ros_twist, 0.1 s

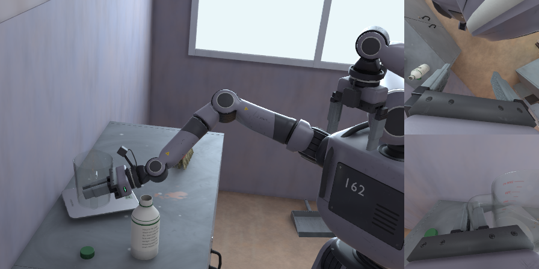R 613 -604 111, 84 -44 -30, -45 -89 4, 14. L 279 -9 453, 0 0 -100, 0 100 0, 94. Camera 1205 535 894, -60 -68 -42, -77 64 8

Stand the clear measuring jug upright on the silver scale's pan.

right_twist: {linear: {x: 0.000, y: 0.000, z: -0.005}, angular: {x: 0.00, y: 0.00, z: 0.00}}
right_gripper: {position: 0.032}
left_twist: {linear: {x: 0.000, y: 0.000, z: 0.000}, angular: {x: 0.00, y: 0.00, z: 0.00}}
left_gripper: {position: 0.094}
